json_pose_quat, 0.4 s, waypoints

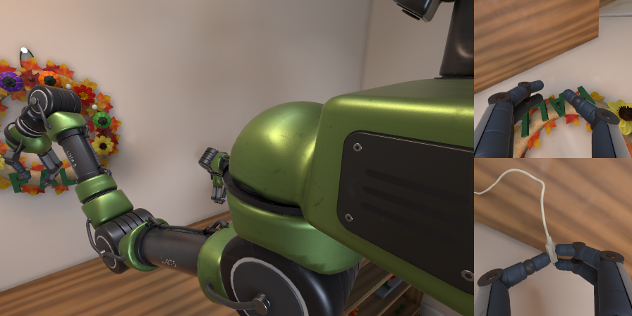R 809 -82 104, 3 -3 -100, -54 84 -4, 5, tips 0 -12 127, 12 11 130, -12 10 130. L 735 509 395, 36 11 -93, 41 87 26, 30, tips 0 24 146, 12 -23 147, -12 -23 147. Base. Camera -67 386 630, 80 -51 -31, -54 -84 -3
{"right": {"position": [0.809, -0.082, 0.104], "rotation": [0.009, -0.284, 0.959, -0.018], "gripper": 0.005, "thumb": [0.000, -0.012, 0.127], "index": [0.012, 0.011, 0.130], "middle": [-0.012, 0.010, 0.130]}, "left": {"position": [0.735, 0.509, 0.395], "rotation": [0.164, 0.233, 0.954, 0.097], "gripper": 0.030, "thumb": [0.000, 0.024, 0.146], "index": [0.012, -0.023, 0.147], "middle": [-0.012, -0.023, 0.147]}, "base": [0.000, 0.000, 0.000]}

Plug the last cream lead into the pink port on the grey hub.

{"right": {"position": [0.809, -0.084, 0.202], "gripper": 0.000, "thumb": [0.000, -0.004, 0.123], "index": [0.012, 0.003, 0.126], "middle": [-0.012, 0.004, 0.127]}, "left": {"position": [0.735, 0.508, 0.481], "middle": [-0.012, -0.023, 0.146]}}
